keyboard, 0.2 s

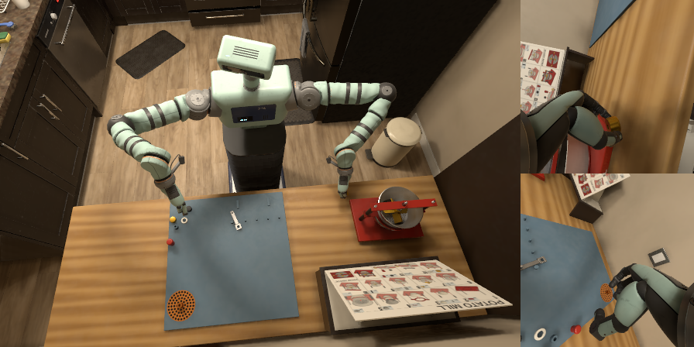R -290 921 311, -14 99 -4, 51 3 -86, 28, tips 13 12 90, 13 67 92, 5 36 62. L 368 1167 450, 38 92 -11, 27 1 96, 13, tips 13 -21 104, 12 -56 105, 5 -37 55. Base. Camera 1207, -1 90 43, 100 1 0

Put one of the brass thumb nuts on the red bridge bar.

L> a14 r3 s9 i2 q2 j8 x13 middle 0 -1 -1
